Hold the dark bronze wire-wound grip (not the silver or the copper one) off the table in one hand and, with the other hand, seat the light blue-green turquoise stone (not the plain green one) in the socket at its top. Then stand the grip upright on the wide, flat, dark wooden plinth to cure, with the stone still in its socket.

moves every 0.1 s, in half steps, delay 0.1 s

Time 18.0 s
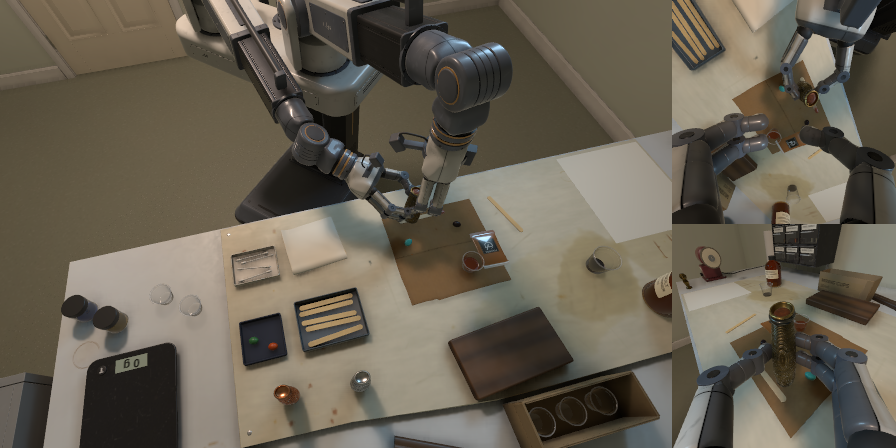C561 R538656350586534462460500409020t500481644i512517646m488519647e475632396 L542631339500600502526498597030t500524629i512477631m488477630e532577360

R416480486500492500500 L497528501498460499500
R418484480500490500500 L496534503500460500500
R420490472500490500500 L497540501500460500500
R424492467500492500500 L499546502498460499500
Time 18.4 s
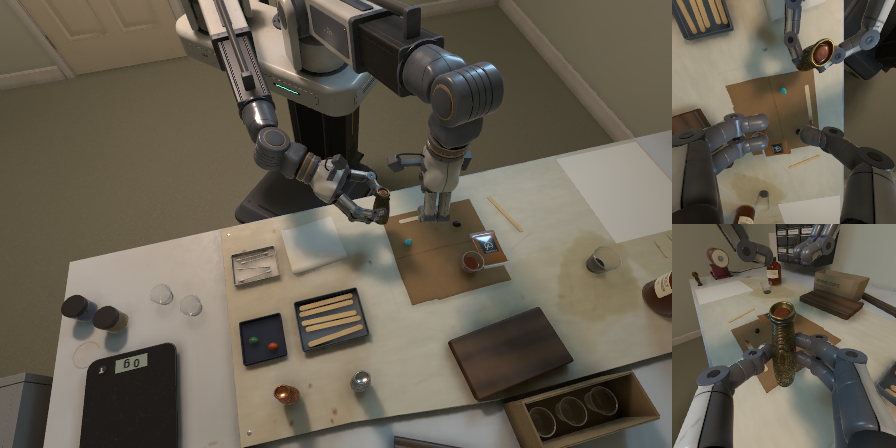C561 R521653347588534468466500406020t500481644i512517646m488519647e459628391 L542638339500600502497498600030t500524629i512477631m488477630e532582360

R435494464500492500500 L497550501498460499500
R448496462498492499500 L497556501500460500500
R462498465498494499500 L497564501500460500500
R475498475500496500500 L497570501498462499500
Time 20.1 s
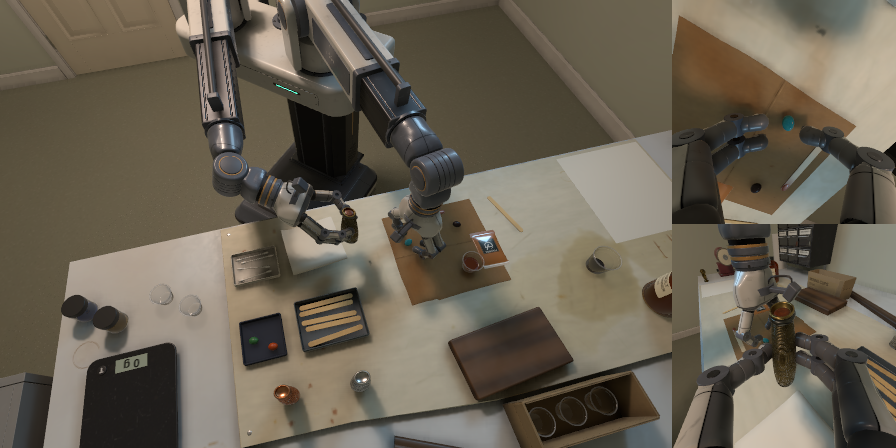C561 R506653336590534474472500404020t500481644i512517646m488519647e445628376 L541676338499600500432500573030t500524629i512477631m488477630e531614361

L498514504
L499508502
L499504502
hold
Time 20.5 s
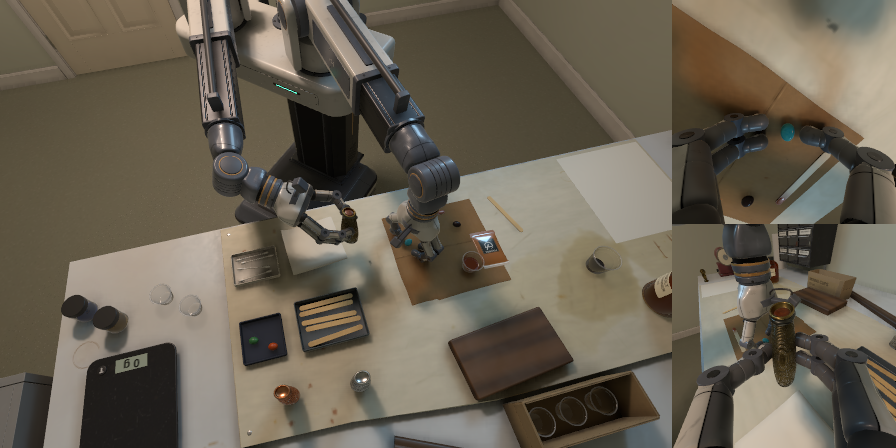C561 R506653336590534474472500404020t500481644i512517646m488519647e445628376 L541681339499600500429500571030t500524629i512477631m488477630e531617361

hold
L500498500m500500501
L504496497
L506494494
L508492493
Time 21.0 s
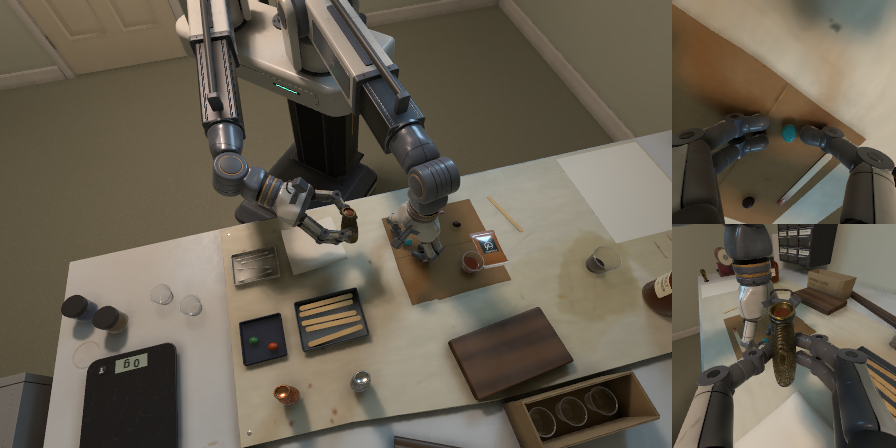C561 R506653336590534474472500404020t500481644i512517646m488519647e445628376 L541681338499600500429500571030t500524629i512477630m488477630e531617361

L508490493
L508490493
L507490492
Ri500482492m500479491 L507492492
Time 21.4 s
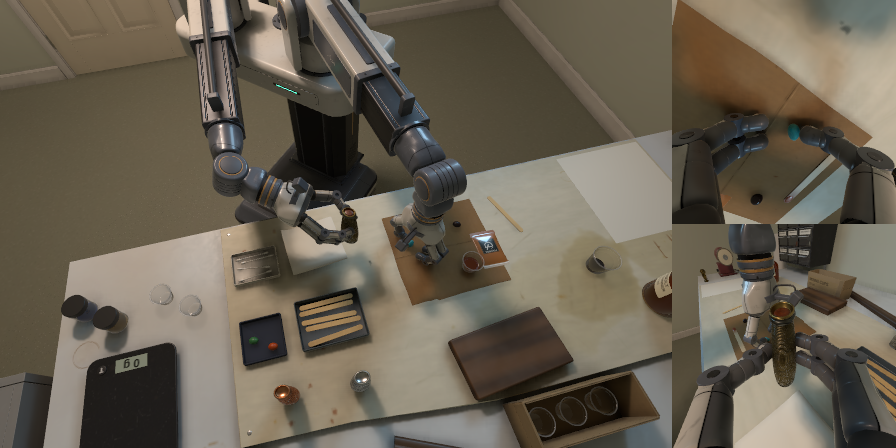C561 R506653336590534474472500404020t500481644i512517646m488519647e445628376 L543680337499600500429500571030t500524629i512477631m488477631e533617359

L508492493
L508492493
L508492493
L508492493
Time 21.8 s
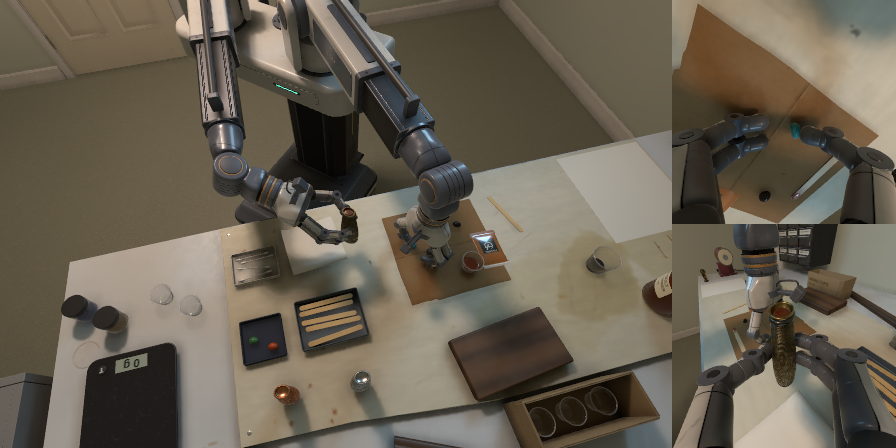C561 R506653336590534474472500404020t500481644i512517646m488519646e445628376 L545678334499600500429500571030t500524629i512477631m488477631e535616357

L508492493
L508492493
L508492493
L506492494
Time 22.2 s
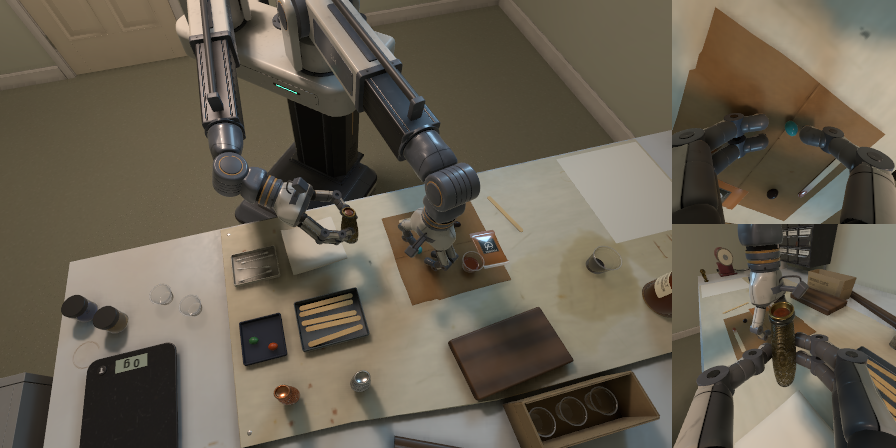C561 R506653336590534474472500404020t500481644i512517646m488519646e445628376 L547678332499600500429500571030t500524629i512477631m488477631e537615355

L503488499
L498482504
L492478510
L486478513
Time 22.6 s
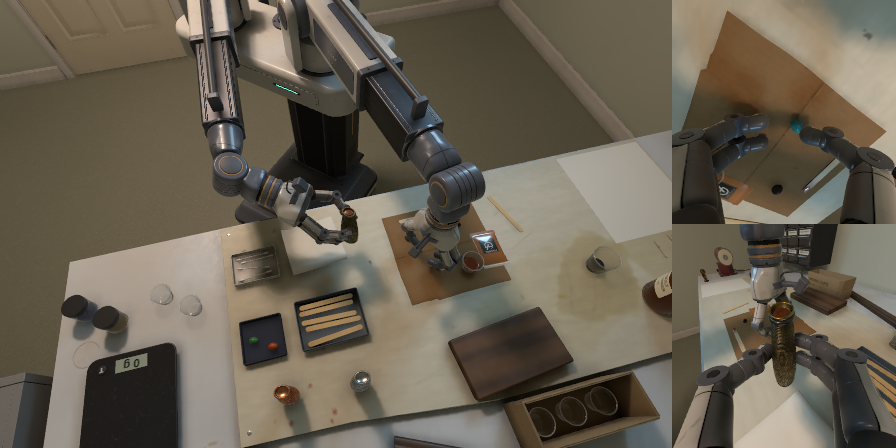C561 R506653336590534474472500404020t500481644i512517646m488519646e444628376 L548676332499600500429500571030t500524629i512477631m488477631e537613354

L484482516
L487488516
L491492511
hold
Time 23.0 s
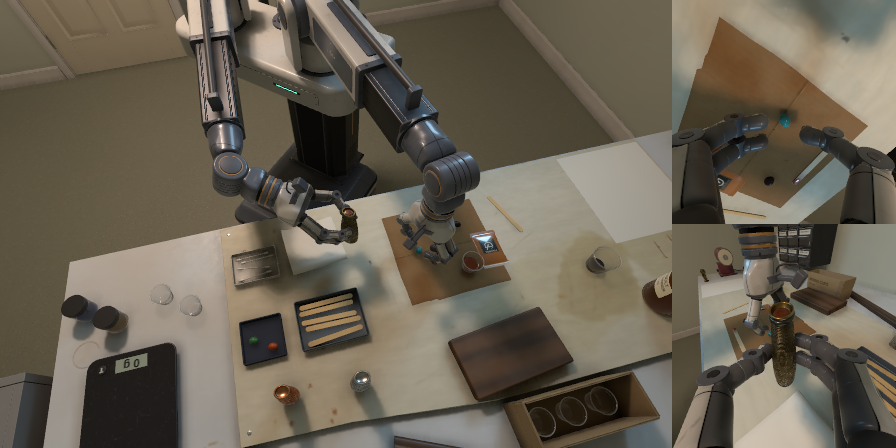C561 R506653336590534474472500404020t500481644i512517646m488519646e444628376 L545673334500600500429500571030t500524629i512477631m488477631e535611357

hold
hold
L501504503500486500500t500495500i500505500m500505500
L503510504500472500500
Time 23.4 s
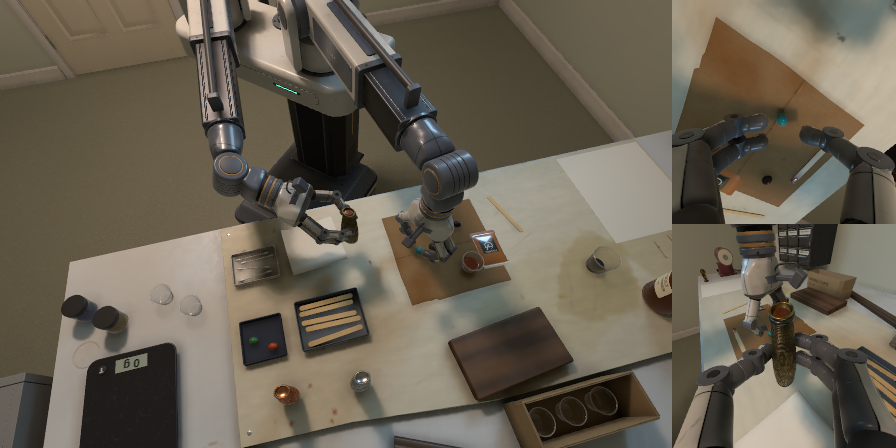C561 R506653336590534474472500404020t500481644i512517646m488519646e445628376 L545672335499600500429500570030t500524629i512477631m488477631e534611357

L504514502502464501500i500505500m500505500
L504514502502464501500t500497500i500505500m500505500
L501516503502462501500
L501514503500464500500t500497500
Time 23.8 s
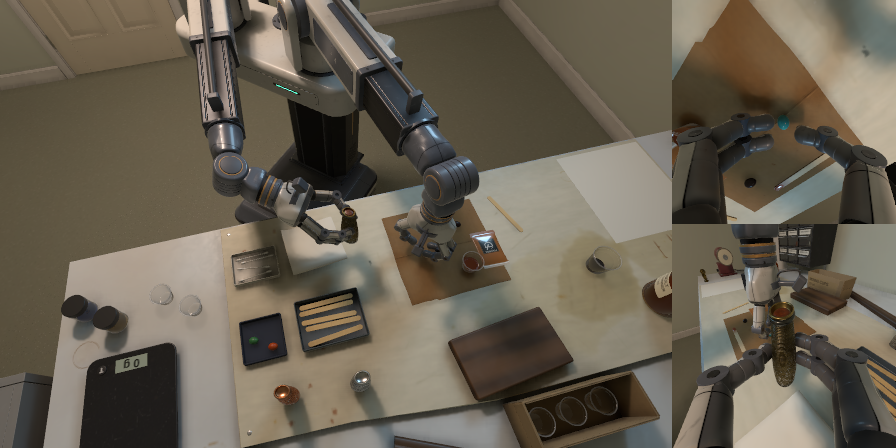C561 R506653336590534474472500404020t500481644i512517646m488519646e445628376 L546676335499600501413498550018t500519629i512484631m488483631e536613357

L499514502500478500500t500501499m500501499
L499514502t500499499i500503499m500503499
L499512502t500501500i500501500m500501500
L499508502t500498499i500502499m500502499
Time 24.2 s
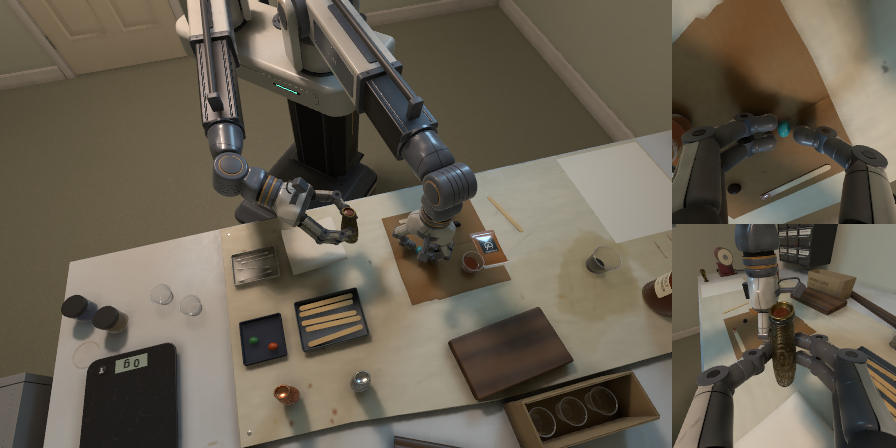C561 R506653336590534474472500404020t500481644i512517646m488519646e445628376 L546679335498600501407498537015t500518629i512486631m488485630e536616357

Lt500499500i500499500m500501500
L498500504t500498501m500499501
hold
Li500499501
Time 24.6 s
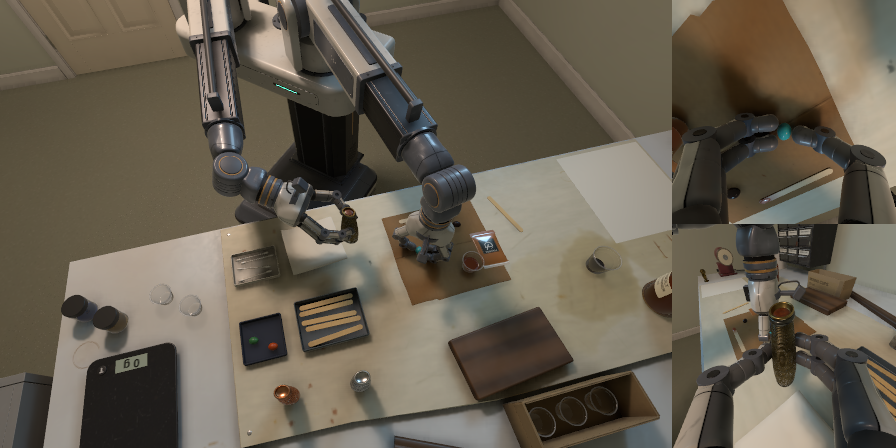C561 R506653336590534474472500404020t500481644i512517646m488519646e445628376 L546681335498600501407498538013t500516629i512486630m488487630e536618357

L499500502i500499501m500498501
hold
Lt500496500i500503501m500503501
Lt500495500i500504501m500504501
Li500504501m500504501
Lt500499500i500505500m500505500
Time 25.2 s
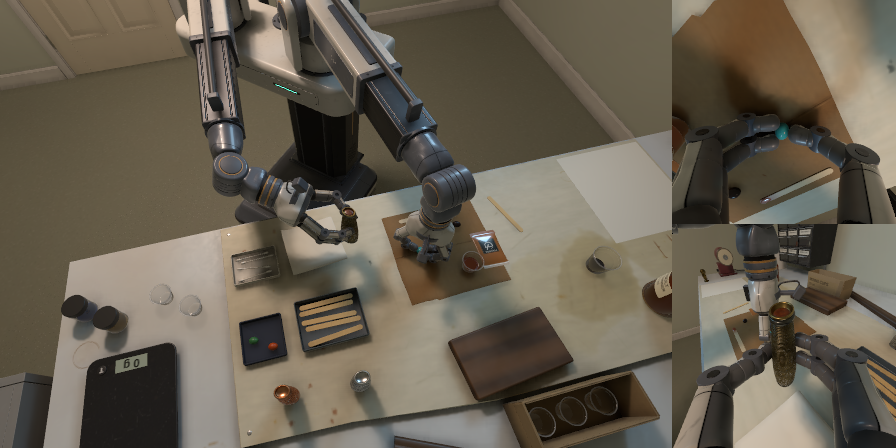C561 R506653336590534474472500404020t500481644i512517646m488519646e445628376 L546681335499600501407498538007t500512630i512488630m488489630e536618357

Lt500500499i500501500m500501500
Lt500498498i500501499m500501499
L498500504
L498490504t500496498i500502499m500502499
L499482502
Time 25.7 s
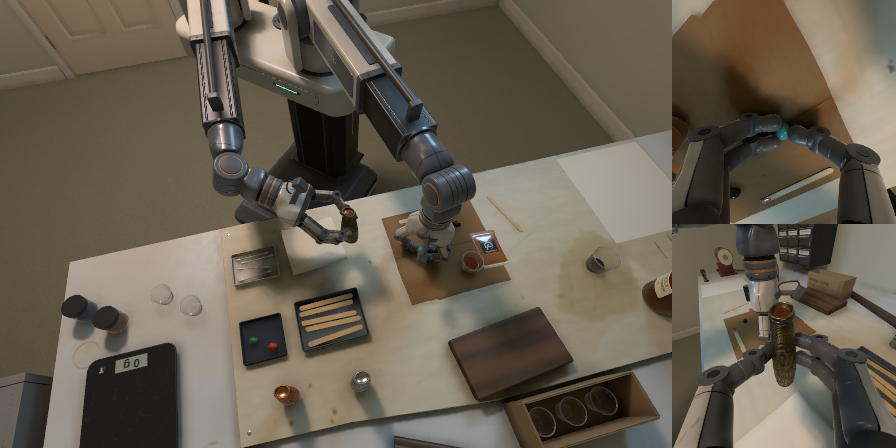C561 R506653336590534474472500404020t500481644i512517646m488519646e445628376 L546681335499600501407498538006t500512629i512489630m488490630e536618357

L499484502
Li500503499m500503499
Lt500496498i500504498
Lm500504498
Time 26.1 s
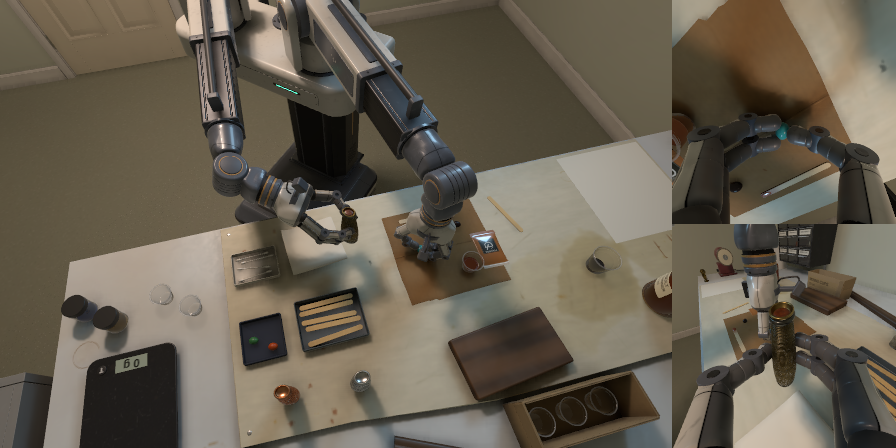C561 R506653336590534474472500404020t500481644i512517646m488519646e445628376 L546679335498600501407498538005t500511629i512489630m488490630e536616357

L499494502
L499482502500506500500i500505498
L499464502500512500500
L496442503500522500500
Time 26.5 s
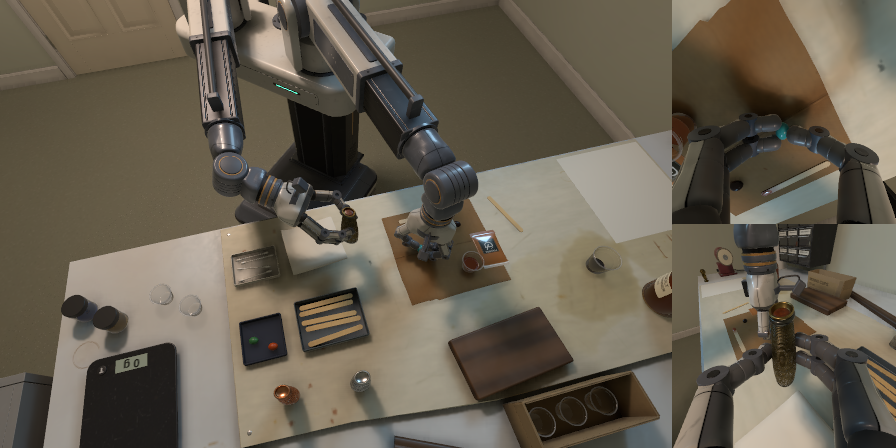C561 R506653336590534474472500404020t500481644i512517646m488519646e445628376 L546678335498600501408498539004t500511629i512489630m488490630e536615357

L496424503500530500500
R505496503 L498418504500536500500
R514496503500498500500 L498418504500538500500
R524496506500496500500 L497422505500540500500
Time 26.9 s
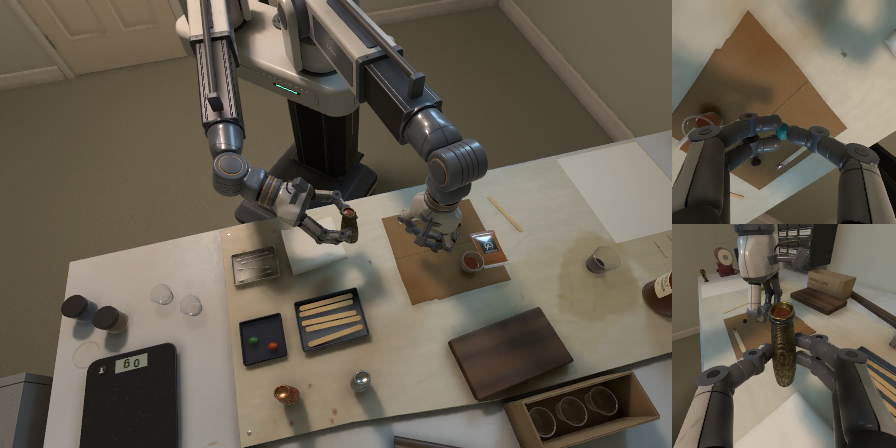C561 R506653336590534474472500404020t500481644i512517646m488519646e445628376 L546664335499600501418498557004t500511629i512490631m488490630e536604357

R528496507500494500500 L495428504500540500500
R532496508500494500500 L494434506500538500500
R533496507500494500500 L494438506500538500500
R533496507500494500500 L496444507500538500500
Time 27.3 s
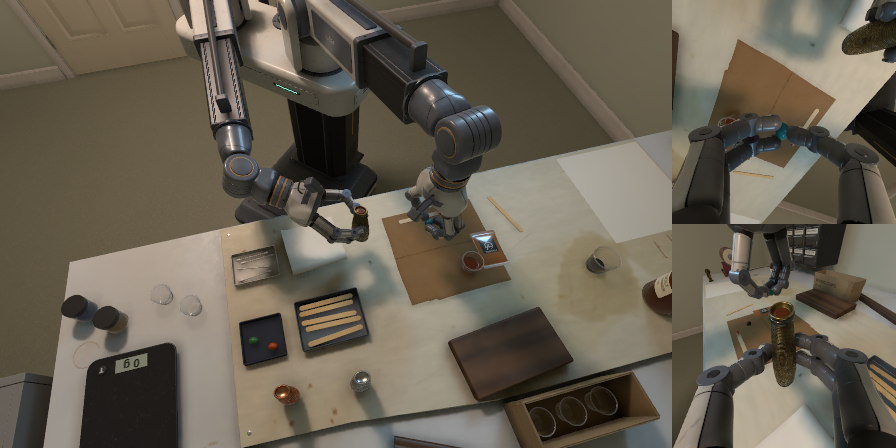C561 R512653337591534478476500403020t500481644i512517646m488519646e450628375 L545649335499600501437498578004t500511629i512490631m488490630e535591357

R533496507498494499500 L496450507500538500500
R535496508498494499500 L494456506500538500500
R535496508500494500500 L493460508500540500500
R535496508500494500500 L493464508500540500500
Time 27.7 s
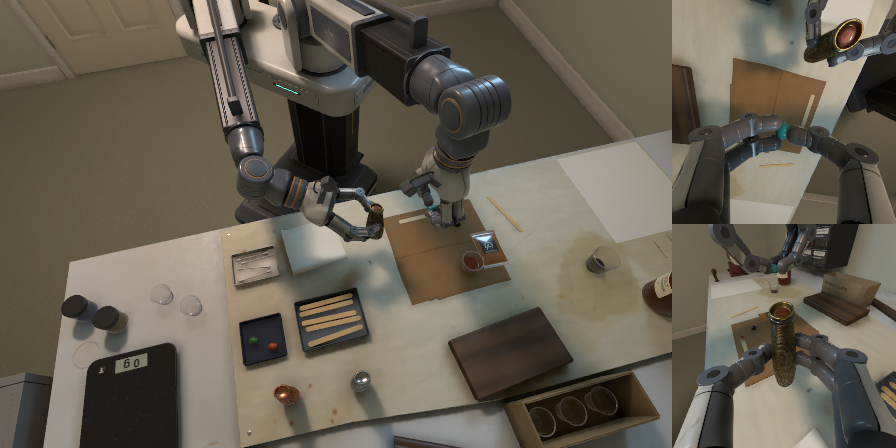C561 R519653338592534481480500402020t500481644i512517646m488519646e455628374 L544639336500600502458498591004t500511629i512490631m488490630e534583357

R535496508500494500500 L493468508502538501500
R533496507500494500500 L493474508502538501500
R534494505500494500500 L493478508500538500500
R536494506500494500500 L492484510500538500500
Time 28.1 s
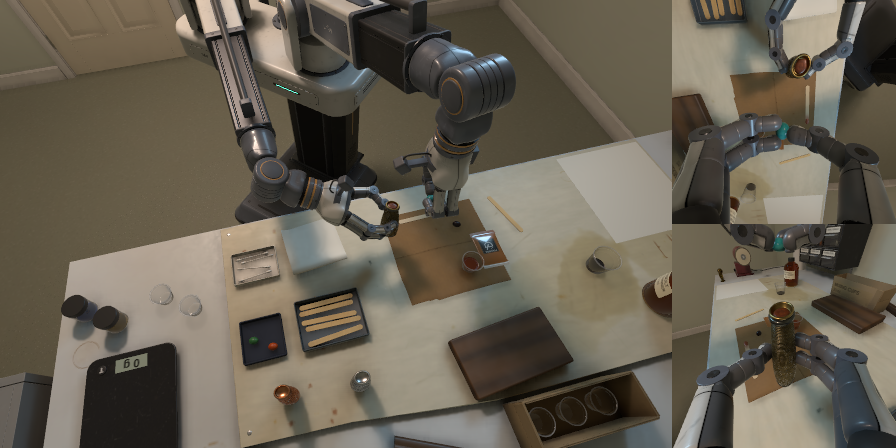C561 R527653339593534486485500401020t500481644i512517646m488519646e462628372 L543632338500600502490498599004t500511629i512490631m488490630e533578358

R535496508500494500500 L493488508500538500500
R530496508 L493492508500536500500
R526496507498496499500 L493494508500532500500
R520496504498496499500 L494496506500526500500
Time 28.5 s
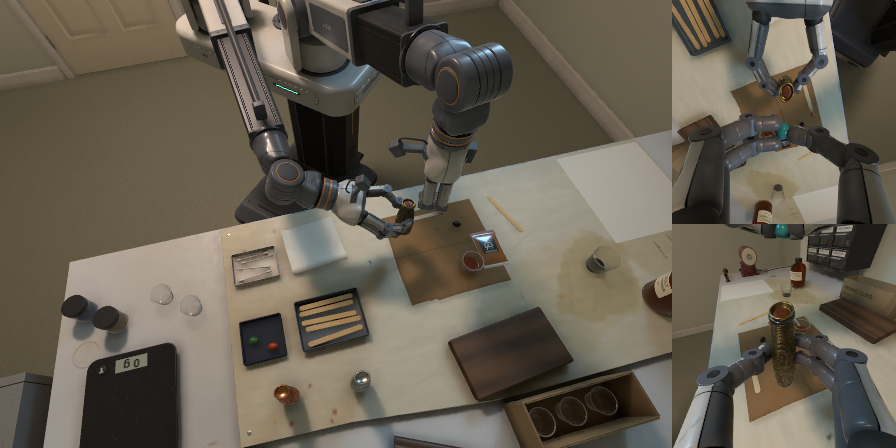C561 R534653340593534489488500401020t500481644i512517646m488519646e468628370 L542630339500600502514498599004t500511629i512490631m488490630e532576359

R514496503500496500500 L495498504500518500500t500496499i500505497
L496498503500510500500
R501496503
hold
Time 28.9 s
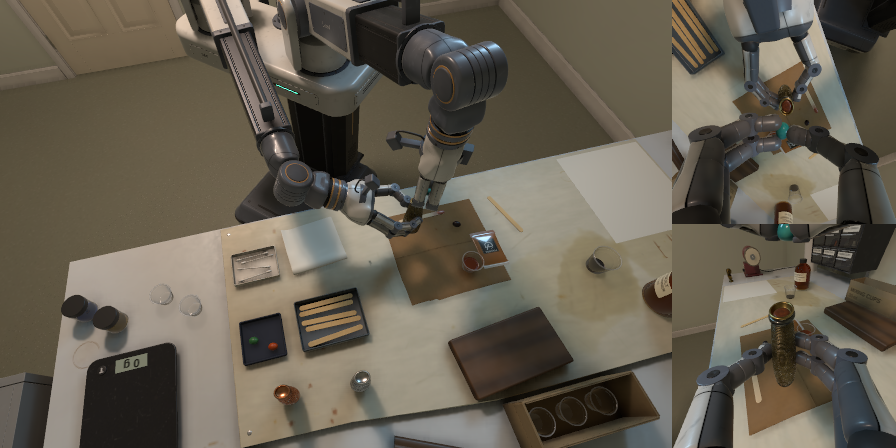C561 R538653341594534492491500400020t500481644i512517646m488519646e471628369 L541630339501600503531497595004t500511629i512490631m488490630e531576360

hold
L492510510500496500500
L486524513498492499500
L485534515497488501500
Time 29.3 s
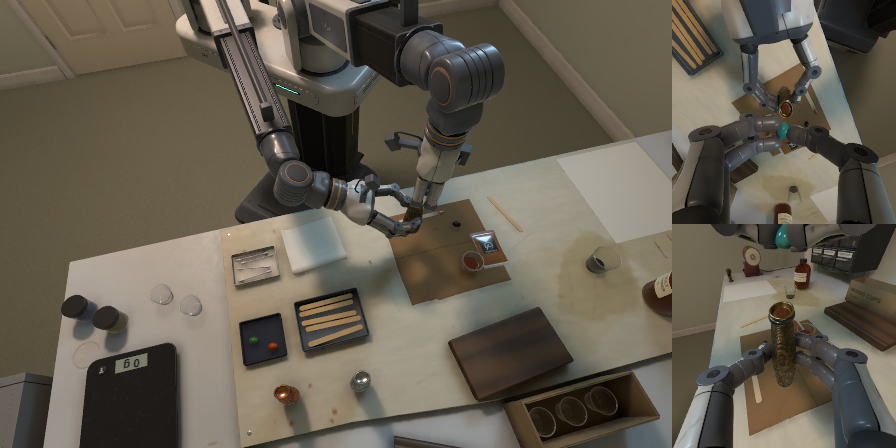C561 R538653341594534492491500400020t500481644i512517646m488519646e471628369 L541631340501600503530497595004t500511629i512490631m488490630e530577360

L491536513499486502500
L496526507
L501514503
L502508501
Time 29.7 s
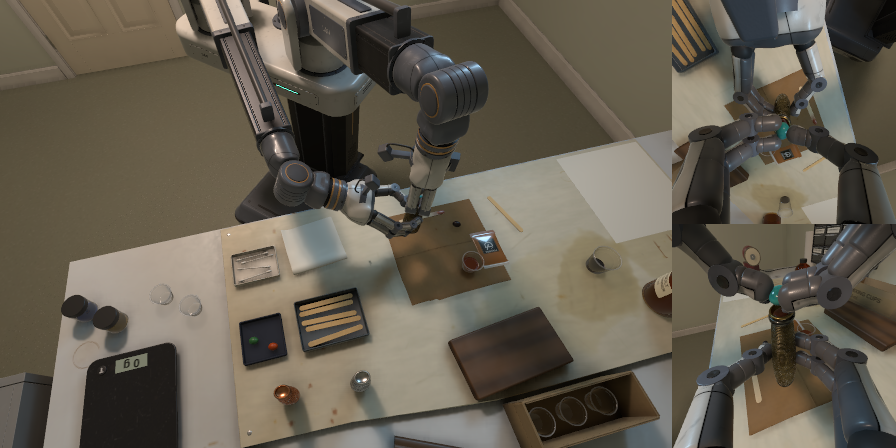C561 R538653341594534492491500400020t500481644i512517646m488519646e471628369 L539638342500600502523498597004t500511629i512490631m488490630e529583363

L502506501
L499502502
L499500502
hold
